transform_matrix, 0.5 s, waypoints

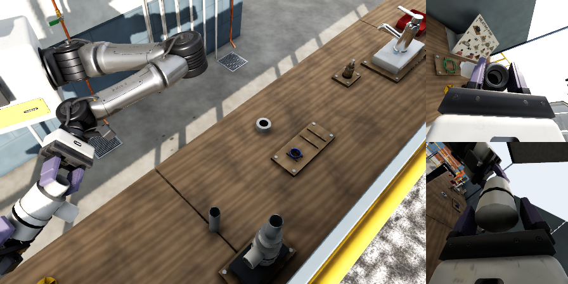R 537 39 289, -23 85 47, 40 -35 84, 82. L 515 139 345, 93 -38 -1, -20 -51 84, 42. Base. Camera 934 282 901, -55 26 -80, 43 90 0
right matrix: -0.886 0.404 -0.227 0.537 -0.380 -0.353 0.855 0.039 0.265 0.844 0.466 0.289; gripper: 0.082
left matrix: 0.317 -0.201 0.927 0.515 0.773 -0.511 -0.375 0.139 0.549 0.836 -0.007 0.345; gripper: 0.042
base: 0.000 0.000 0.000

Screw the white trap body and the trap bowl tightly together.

right matrix: -0.724 -0.652 -0.225 0.537 0.172 -0.486 0.857 0.040 -0.668 0.582 0.464 0.289
left matrix: 0.256 0.512 0.820 0.515 0.946 -0.308 -0.102 0.139 0.200 0.802 -0.563 0.341; gripper: 0.032
